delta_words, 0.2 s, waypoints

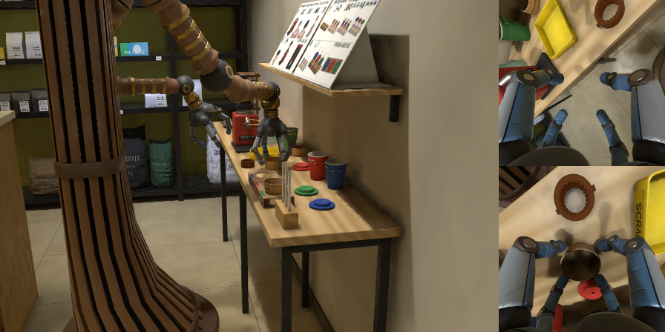R 91 539 2000, 5 100 1, 91 -5 42, 88, tips 0 -53 179, 55 0 179, 0 54 179, -55 0 179. L -156 473 2137, 40 85 34, 22 27 -94, 98, tips 0 59 179, 59 0 179, 0 -59 179, -59 0 179. Base. Camera 578, 0 27 96, 100 2 0

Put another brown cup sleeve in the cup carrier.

R left 1 down 6 near 1 tipleft 2 close 18t500508500i491500500m500491500r508500500 L near 1 tipaway 0t500500501i500500501m500500501r500500501 B500500500
